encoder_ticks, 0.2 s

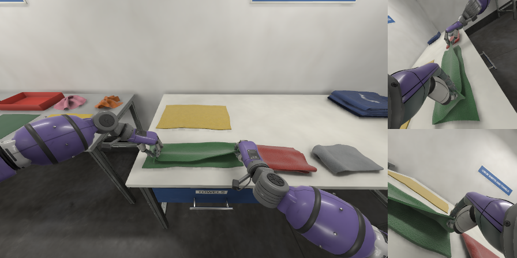R joints 47 51 -49 121 -26 -55 79, 545 -188 851, 61 0 -79, 79 0 61, 0, tips 19 43 123, 21 59 125, 4 58 125, -12 53 122. L joints 95 54 -78 88 110 -52 -55, 533 169 848, 3 -9 -100, -26 96 -10, 0, tips 16 -42 123, 20 -57 126, 4 -56 125, -13 -51 121. Torso joints 397. Base. Head 0 40. Camera 182 0 1287, 76 0 -65, 0 -100 0
2579,2631,1490,3423,1755,1418,2952,0,19,43,123,21,59,125,4,58,125,-12,53,122,3128,2660,1156,3052,3302,1455,1424,0,16,-42,123,20,-57,126,4,-56,125,-13,-51,121,397,0,0,2048,2049,2505

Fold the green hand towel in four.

2557,2637,1492,3436,1737,1414,2962,0,19,65,112,20,42,119,4,51,122,-12,53,122,3127,2658,1156,3053,3304,1429,1395,0,17,-56,117,20,-45,121,5,-50,123,-13,-51,121,398,0,0,2048,2049,2505
